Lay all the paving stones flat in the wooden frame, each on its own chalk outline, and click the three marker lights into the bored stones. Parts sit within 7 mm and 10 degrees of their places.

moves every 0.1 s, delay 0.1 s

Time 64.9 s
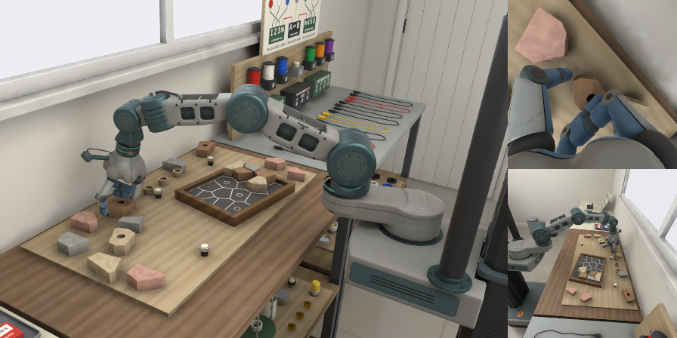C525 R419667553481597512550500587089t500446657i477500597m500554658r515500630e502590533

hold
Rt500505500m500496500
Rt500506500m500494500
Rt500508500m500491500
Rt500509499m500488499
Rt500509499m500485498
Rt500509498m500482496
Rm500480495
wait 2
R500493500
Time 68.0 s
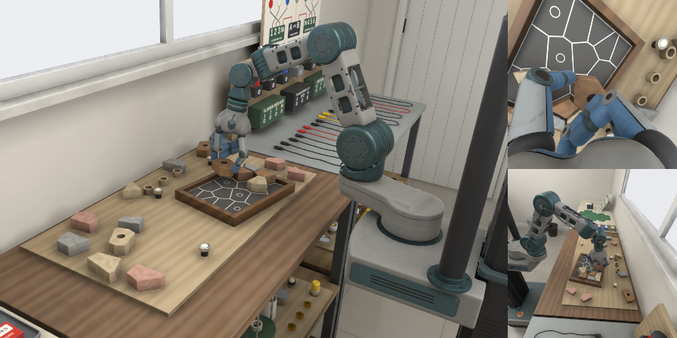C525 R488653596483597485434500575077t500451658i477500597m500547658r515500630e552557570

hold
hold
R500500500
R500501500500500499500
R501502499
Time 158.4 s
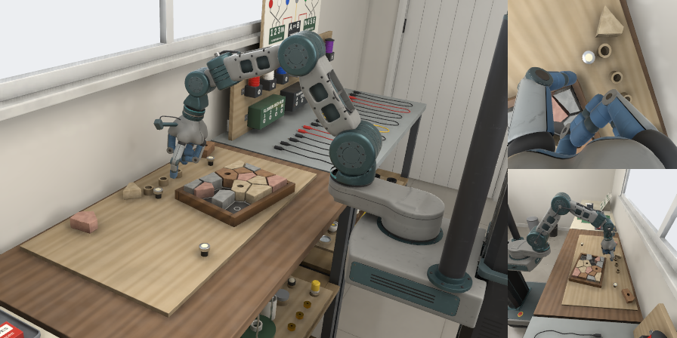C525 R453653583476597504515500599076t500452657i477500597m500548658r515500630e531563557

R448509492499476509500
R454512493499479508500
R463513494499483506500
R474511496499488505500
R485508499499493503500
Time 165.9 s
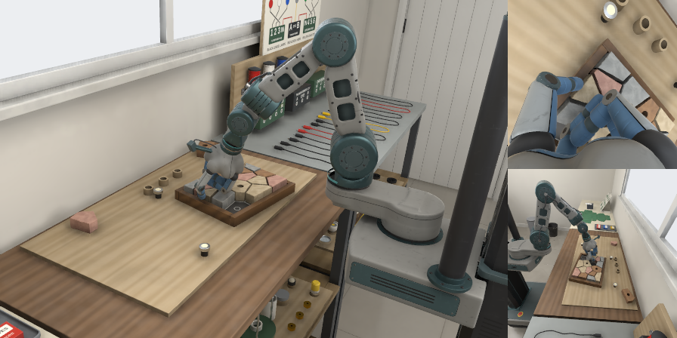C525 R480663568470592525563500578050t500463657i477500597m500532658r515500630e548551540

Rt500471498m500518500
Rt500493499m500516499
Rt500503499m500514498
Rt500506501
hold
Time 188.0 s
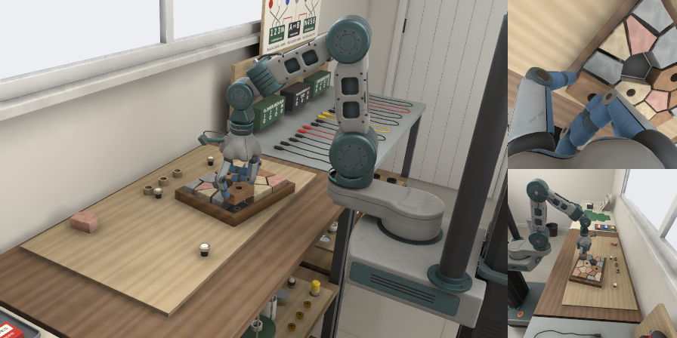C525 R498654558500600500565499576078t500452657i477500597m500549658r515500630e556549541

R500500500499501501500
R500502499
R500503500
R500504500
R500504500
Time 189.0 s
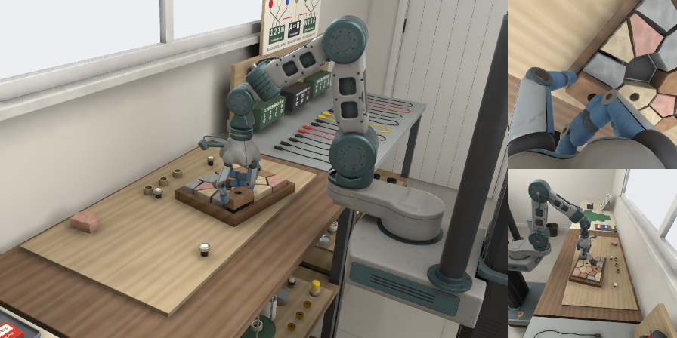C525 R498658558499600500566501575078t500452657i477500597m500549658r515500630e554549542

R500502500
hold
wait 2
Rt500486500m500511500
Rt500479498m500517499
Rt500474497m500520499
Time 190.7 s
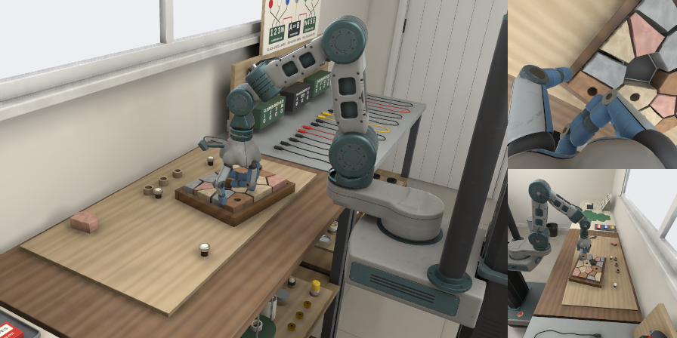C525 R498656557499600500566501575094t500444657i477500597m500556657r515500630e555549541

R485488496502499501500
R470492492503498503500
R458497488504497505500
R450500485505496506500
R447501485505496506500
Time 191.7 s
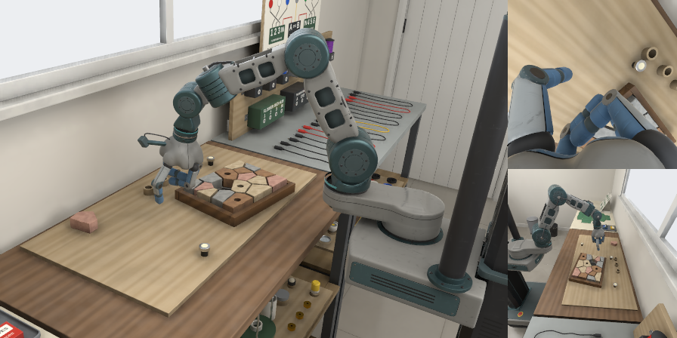C525 R455653546483598512557500582094t500444657i477500597m500556657r515500630e532556532

R445500486505496508500
R445502486505496508500
R445504485505496508500
R445506485505495508500
R446509486504495509500
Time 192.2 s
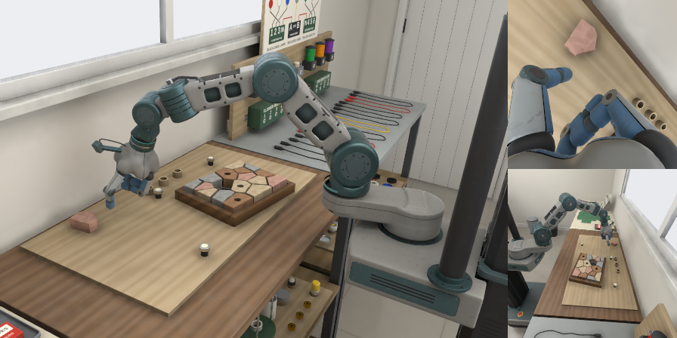C525 R422655537468593519550499587094t500444657i477500597m500556657r515500630e511573523

R453512488504496508500
R462512491503497506500
R473510494502498505500
R483508497
R492504500501500502500
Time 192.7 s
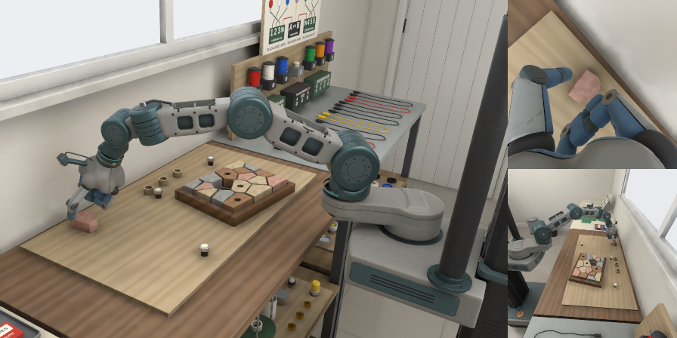C525 R405660533459589521546500589094t500444657i477500597m500556657r515500630e502588518

R497502500
hold
hold
R500504500500499501500
R500509500500498501500
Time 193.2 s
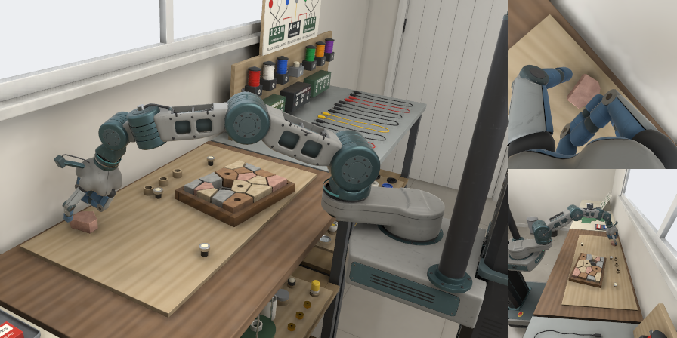C525 R403661533458588521546500589094t500444657i477500597m500556657r515500630e501590517

R500512501
R500512500
R500510499
R500507500
hold
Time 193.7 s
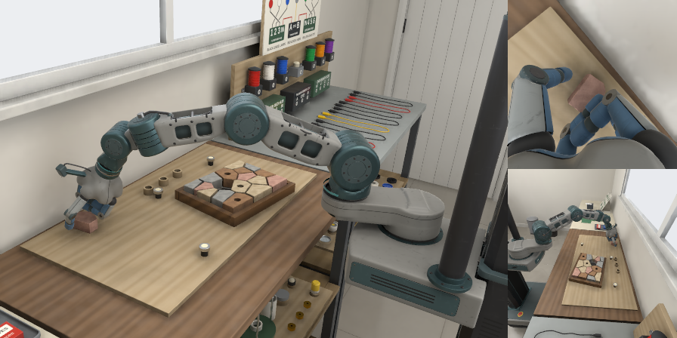C525 R403666533457588521544500590094t500444657i477500597m500556657r515500630e500591518

hold
hold
hold
Rt500512500m500489500
Rt500524500m500485501
Rt500521500m500485501
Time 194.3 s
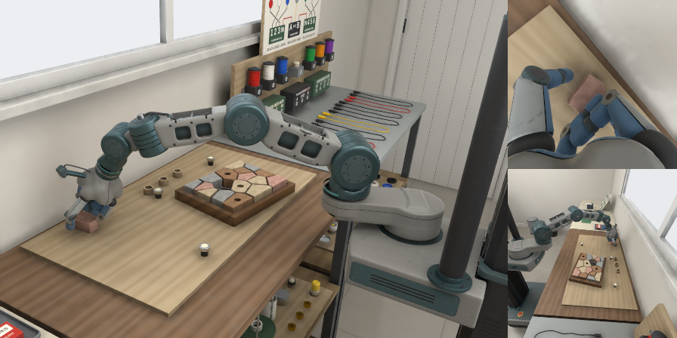C525 R403667533457588521544500590082t500450657i477500597m500551657r515500630e500592518

Rm500485500
Rm500489499
Rt500504500
Rt500505499m500491499
Rt500506499m500488498
Rt500506498m500484497
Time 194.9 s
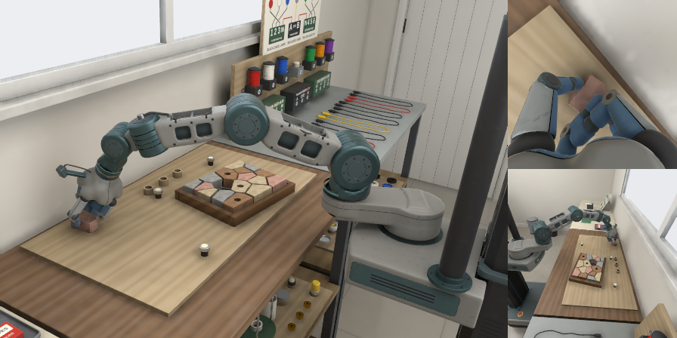C525 R403667533457588521544500590051t500466658i477500597m500536659r515500630e500592518

Rt500507498m500482496
Rt500508497m500480494
Rt500510496m500479492
R500500500
R500493500
R501485501500499500500
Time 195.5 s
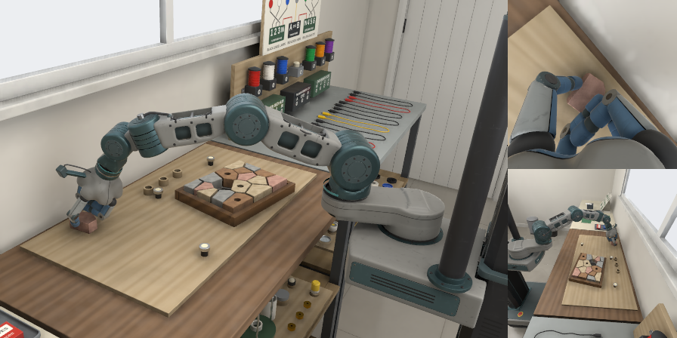C525 R403667533457588521544500590050t500465658i477500597m500533659r515500630e500592518

R506476504500496500500
R514472508500491500500
R527472517500483500500
R538476524500476500500
R546484530499472499500
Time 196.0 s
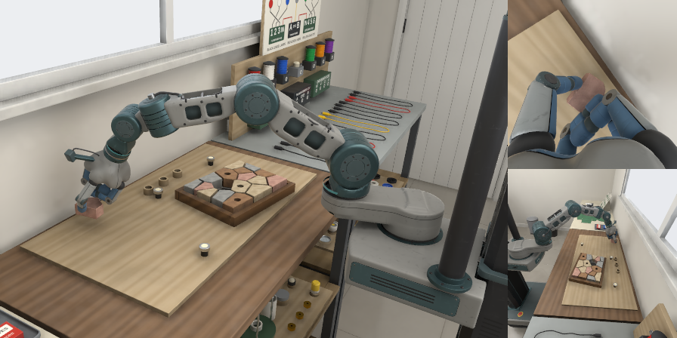C525 R411654537454588513527499596050t500464658i477500597m500533659r515500630e512573528

R549490530499469499500
R550496529499468499500
R550498529499468500500
R549499530499468499500
R549500531499468499500
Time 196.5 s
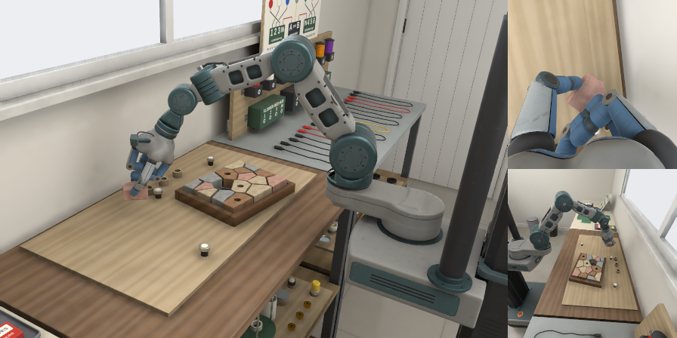C525 R434651550453588490477499597050t500464658i477500597m500533659r515500630e528562547

R549500531499468499500
R548500530500467499500
R548500530500467499500
R547501530499468499500e514511539
R547503531499468499500
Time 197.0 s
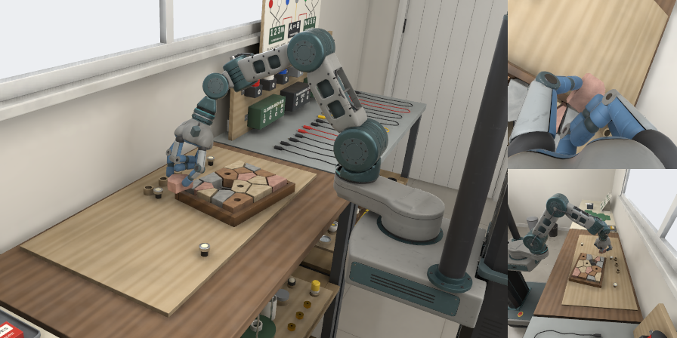C525 R460651565467588467427499569050t500464658i477500597m500533659r515500630e539561566

R547505530500468500500
R541506525500472500500
R533506520499477499500
R523505514499484499500
R514504509500490499500
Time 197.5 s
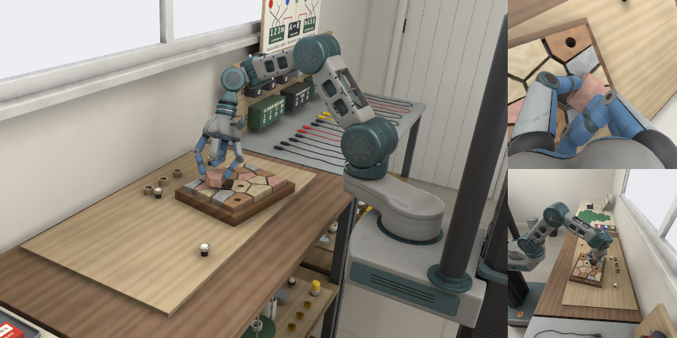C525 R483653578488588454403499524050t500464658i477500597m500533659r515500630e544567582

R507502504
hold
hold
hold
hold
R499501499
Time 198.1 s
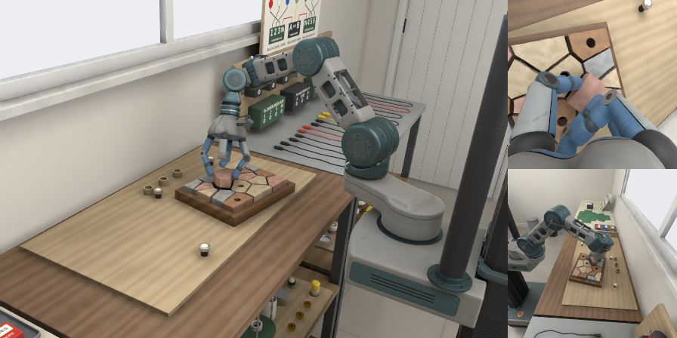C525 R486654581493588454401500515050t500464658i477500597m500533659r515500630e545569584

R499502499
R499503499500501501500
R500504500
R501504501
R500504500
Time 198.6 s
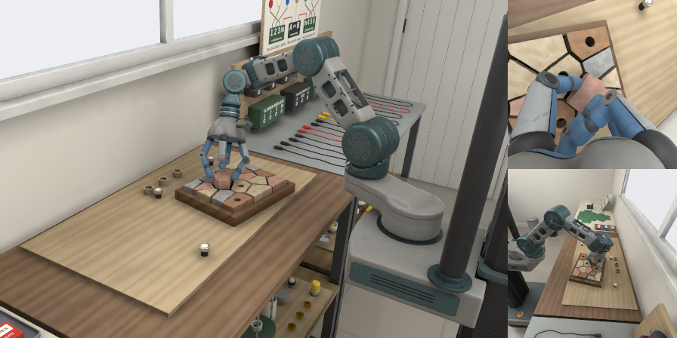C525 R486656580492588454401499516050t500464658i477500597m500533659r515500630e545569584

R500504500
R500504500
R500504500
R500504500
R501503500
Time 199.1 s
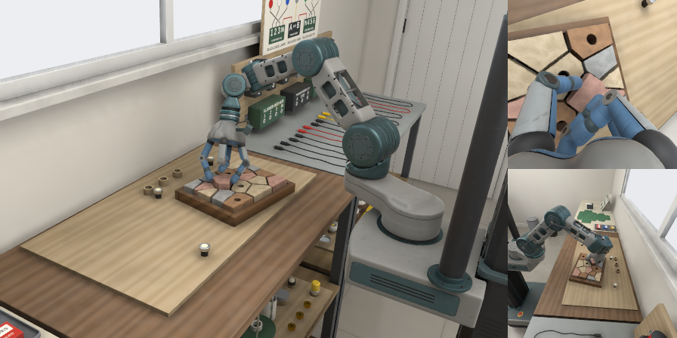C525 R486658581492588454401499516050t500464658i477500597m500533659r515500630e544569584

hold
hold
hold
Rt500493500m500511500
Rt500489500m500514500
Rt500487499m500514499
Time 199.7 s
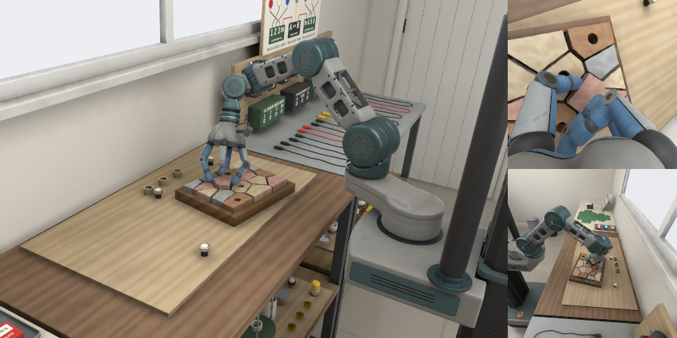C525 R486659581492588454401499516056t500462658i477500597m500536658r515500630e544570584

Rt500495499m500507499
Rt500503499m500498499
Rt500506500
Rm500495500
Rm500497500
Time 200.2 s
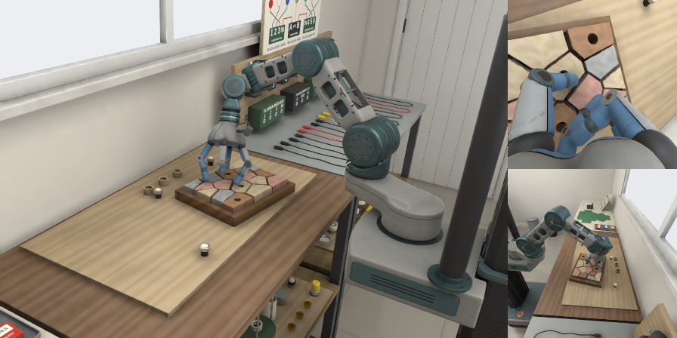C525 R486659581492588454401499516067t500457657i477500597m500543658r515500630e544570584

hold
hold
R500496500
R500491500
R500486500
R500485500
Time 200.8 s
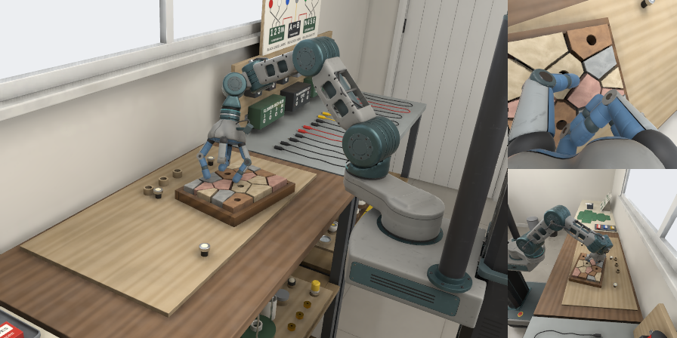C525 R486656581492588454401499516064t500458657i477500597m500541658r515500630e545569584

R500490500
hold
hold
hold
R494500499502498499500t500511500i541500557m500488500r459500528
R485500498505497499500i549500560
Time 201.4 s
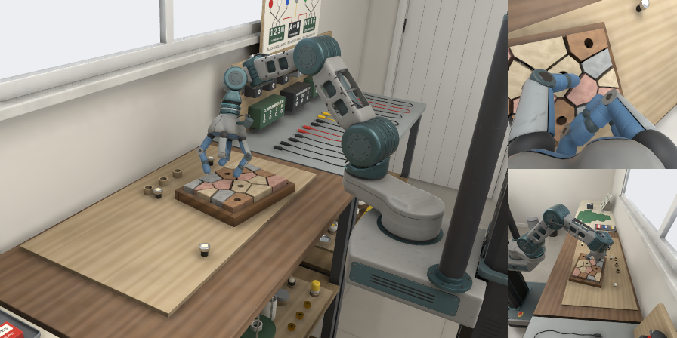C525 R486653581492588454401499516063t500459657i477500598m500541658r514500631e544568583

R471500495510495500500t500512500i549500555m500488500
R459499493514492500500t500503499i530500524m500494498r495500502
R451500492517490500500t500513494i492500497m500479490r519500490
R448503491518490501500t500504499i499500500m500494498r504500498
R447505491519490502500t500511496i487500493m500483493r513500493
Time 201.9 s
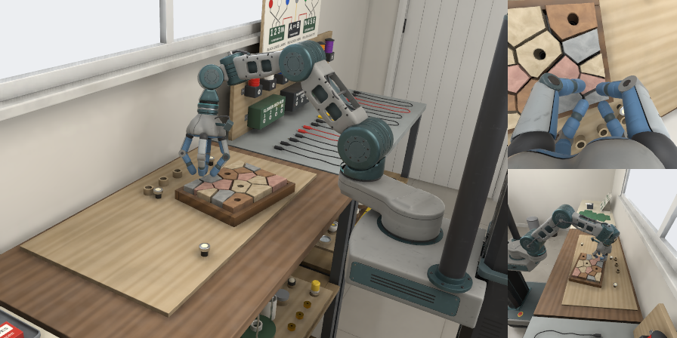C525 R470653579497595470400498505032t500473656i519500655m500524655r481500655e533572575

R448506492519491503500t500496504i513500505m500509505r486500506
R454509492517492503500
R463511493514493503500
R475510496510496503500
R485507497507498502500t500499500
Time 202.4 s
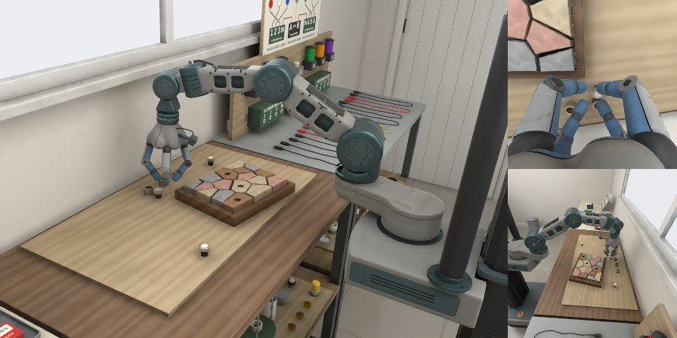C525 R446658575496600498401496488031t500474658i524500657m500525657r476500657e517582560

R493503499
R497501500502499501500
hold
hold
R501506501
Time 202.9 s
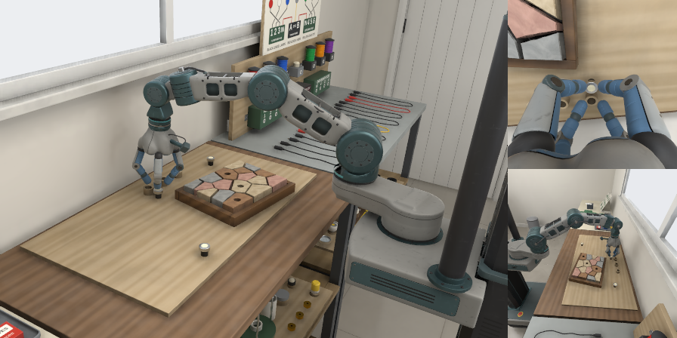C525 R441660575494600504401495485034t500473658i526500657m500526657r474500658e515584556

R501512501
R501516502
R500515501
R501513501
R500509500
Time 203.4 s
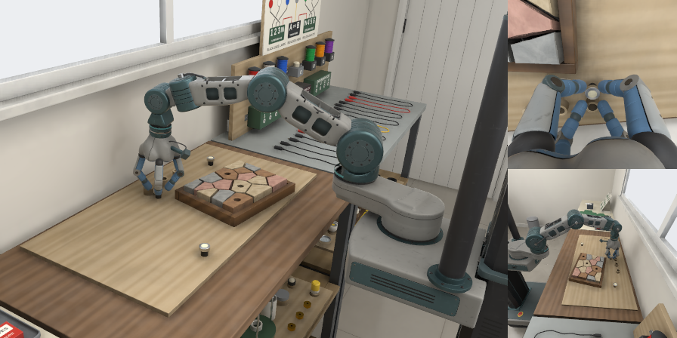C525 R442666575494600505401495485034t500473658i526500657m500526657r474500658e514585557

R500504500
hold
hold
Rt500505500i495500500m500495500r505500500
hold
Rt500505500m500495500r505500500
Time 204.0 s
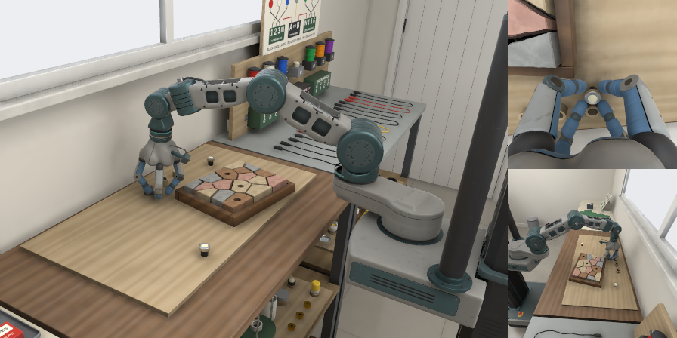C525 R442668575494600505401495485032t500474658i526500657m500526657r475500658e514586557

Rt500506500i495500500m500495500r505500500
Rt500501500i499500500m500499500r501500500
Rt500507496i489500495m500488494r512500494
Rt500514492i478500488m500477487r523500487
Rt500520489i471500482m500470482r530500482
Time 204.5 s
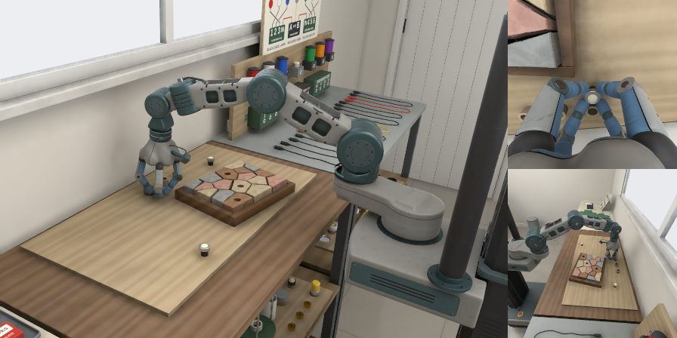C525 R442668575494600505401495485022t500480657i521500657m500521657r480500657e514586557

Rt500518490m500472483r528500483
hold
hold
R500492500e502500501
R501484501499501500500e503496502
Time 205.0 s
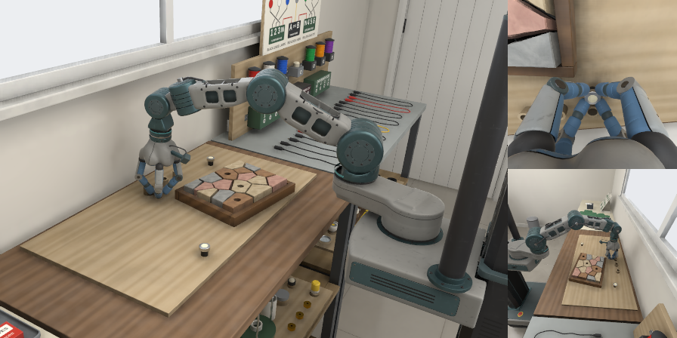C525 R442668575494600505401495485021t500481656i520500657m500520657r480500657e514586557

R508477503499502500500e508489504
R516474507500503500500
R530474514500506499500
R543478520499509499500
R552486524499511499500
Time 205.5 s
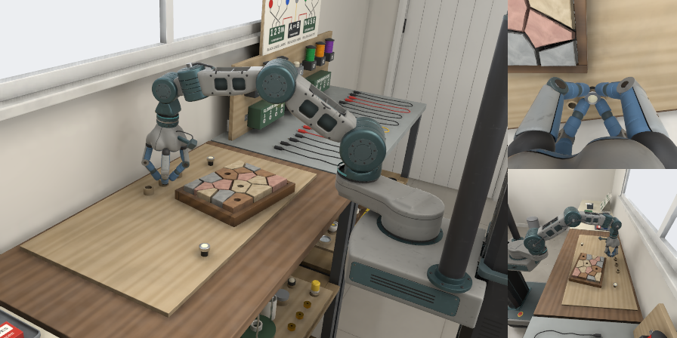C525 R451655580495600504400495492021t500481656i520500657m500520657r480500657e525575561

R556493525499511499500
R556498525499511499500
R555500525499511498500
R549501522499510498500
R539501517499508499500
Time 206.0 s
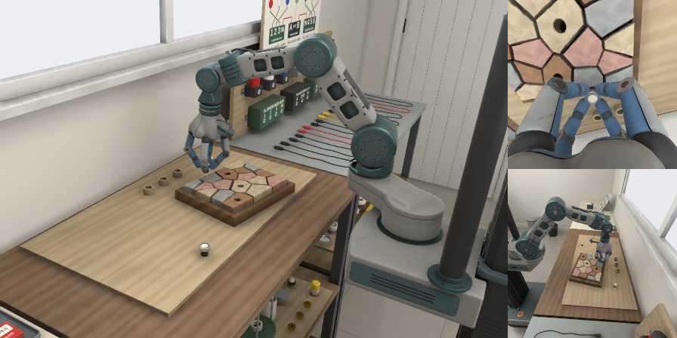C525 R480653593497600504401496513021t500481656i520500657m500520657r480500657e547562568

R526501512499506499500
R516501508
R507501503500501499500
hold
R500500500
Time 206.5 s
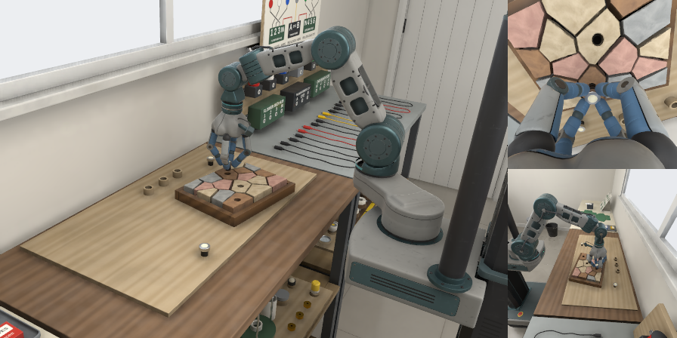C525 R490653597498600504402497520021t500481656i520500657m500520657r480500657e553560570

hold
hold
R500501500
R499503501
R499505501
R500505500
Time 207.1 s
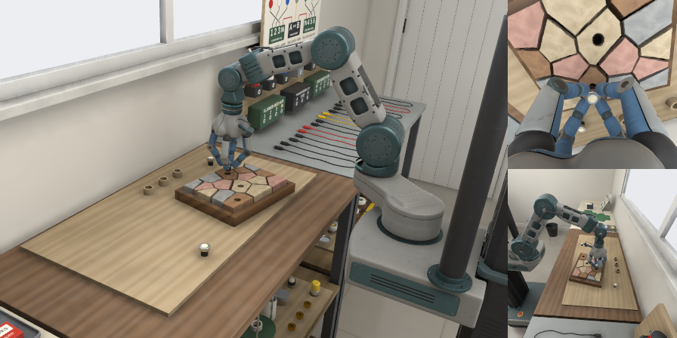C525 R490654598498600504402497520021t500481656i520500657m500520657r480500657e553560570

R501505499
R500505500
R500506500
R500505500
R500505500
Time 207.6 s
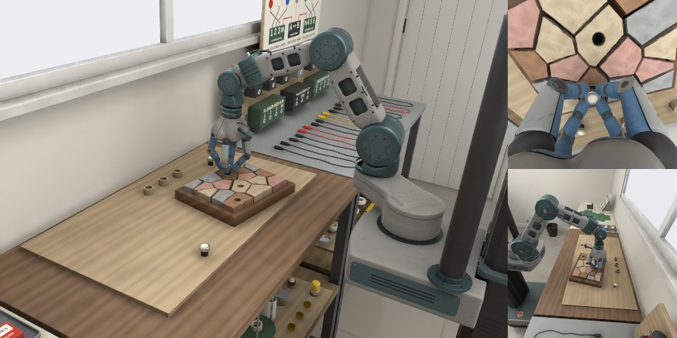C525 R490657598498600504402497520021t500481656i520500657m500520657r480500657e552561570

R500506500
R501507500
R501507500
R501509500500500500500
R501510500
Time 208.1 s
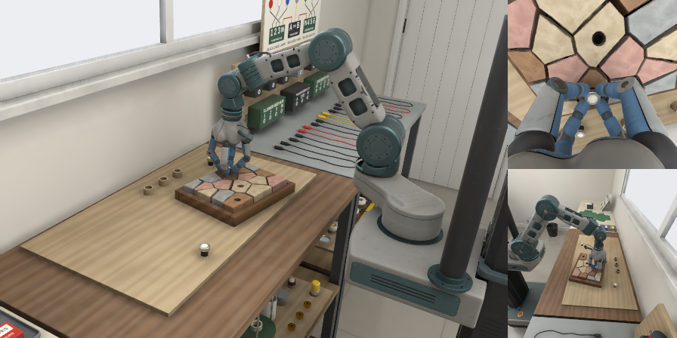C525 R490659598497600504402497520021t500481656i520500657m500520657r480500657e551562571

hold
hold
R500503500t500513493i479500489m500478488r522500488
R501500500t500505498i493500497m500492497r508500497
R501499500t500499500i501500500m500501500r499500500
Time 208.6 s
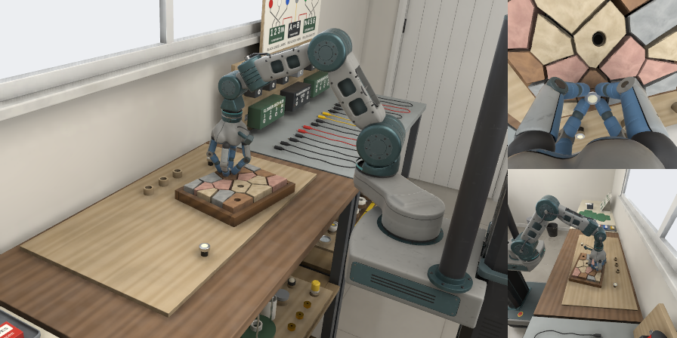C525 R490660598497600504402497520021t500481656i520500656m500520657r480500657e551562571

R500497499t500497500i503500500m500503500r497500500
R500492500t500495500i504500500m500505500r495500500
R500487500t500493500i507500500m500507500r493500500
R501487500r494500500
R503490499m500503500
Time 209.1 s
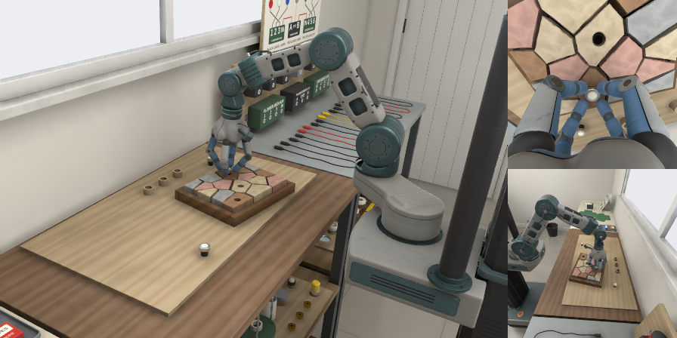C525 R490657598497600504402497520032t500475657i525500657m500526657r475500657e552561570

R507494499499501499500t500499501
R512497498498501498500e510499503
R513500498497500498500
R512501498
R507502498
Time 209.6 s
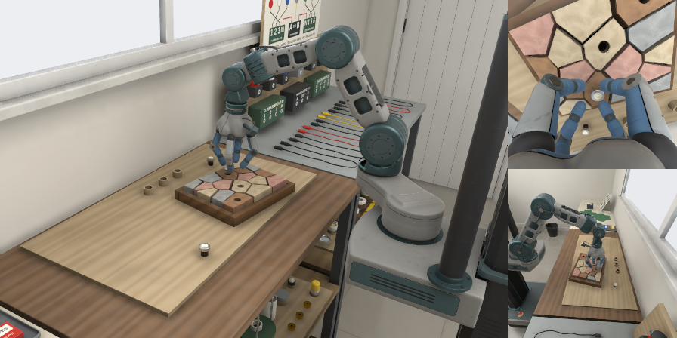C525 R494654597499600501402499520038t500471658i529500657m500529657r471500657e556559571

R503501499499500500500
R502501500
hold
hold
hold
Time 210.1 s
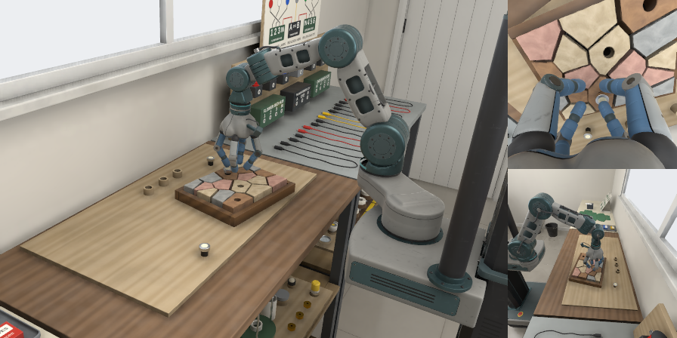C525 R497654596500600500402500520038t500471658i529500657m500529657r471500657e558559571

R500503500
R500506499
R500509499
R500510499
R501512499m500501501
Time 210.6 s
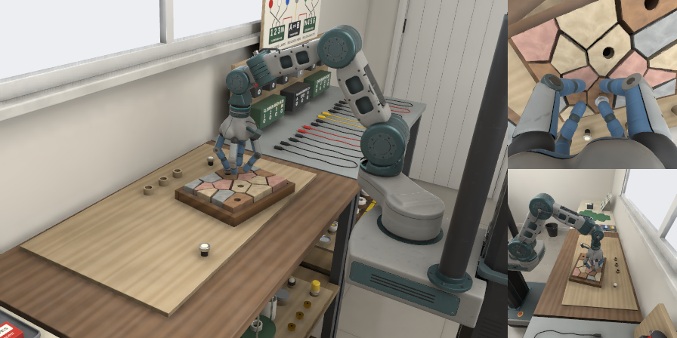C525 R496656596499600500402499520037t500471658i529500657m500528657r471500657e557559571

R501514499
R502515499m500504503
R503516499
R504516499m500507505
R504516499m500509506
